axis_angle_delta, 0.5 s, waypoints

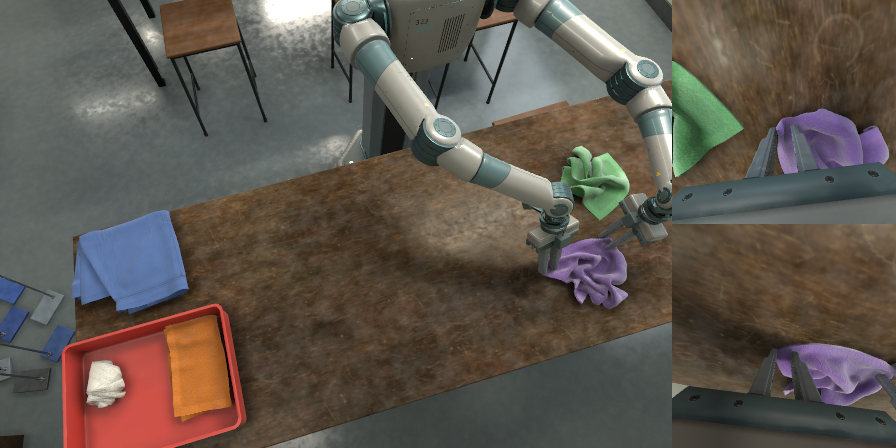R 813 127 20, 44 8 -90, -17 98 1, 26. L 786 331 19, 1 -15 -99, 100 -9 2, 26. Base. Camera 1034 -522 1238, -40 8 -91, 27 96 -4

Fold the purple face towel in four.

right position: 0.1 -0.1 -0.2; rotation: -0.78 0.61 -0.16 0.9; gripper: 1.4
left position: 0.0 0.0 -0.3; rotation: -0.17 0.99 0.00 0.6; gripper: 1.2
base: 0.0 0.0 0.0
